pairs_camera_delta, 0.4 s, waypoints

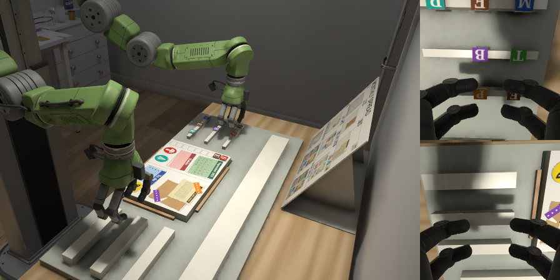R -185 151 785, -5 84 53, 43 -47 78, 47, tips 18 -31 131, 18 32 131, -18 32 130, -18 -31 131. L 74 -53 1222, -5 85 53, 43 -46 78, 29, tips 19 22 130, 18 -22 131, -18 -22 131, -18 22 131. Base. Camera 657, 5 -85 -53

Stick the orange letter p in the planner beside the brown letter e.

R: position x=+0 y=+0 z=+0 grip=+1 thumb thumb_x=+0 thumb_y=+0 thumb_z=-1 index index_x=+0 index_y=+0 index_z=+0 middle middle_x=+0 middle_y=+0 middle_z=+0 ring ring_x=+0 ring_y=+0 ring_z=+0 | L: position x=+16 y=-17 z=+33 rotation rx=+0.3 ry=+0.1 rz=-0.2 grip=+1 thumb thumb_x=+0 thumb_y=+1 thumb_z=+0 index index_x=+0 index_y=+0 index_z=+0 middle middle_x=+0 middle_y=+0 middle_z=+0 ring ring_x=+0 ring_y=+0 ring_z=+0 | base forward=+0 left=+0 turn_left=+0.0
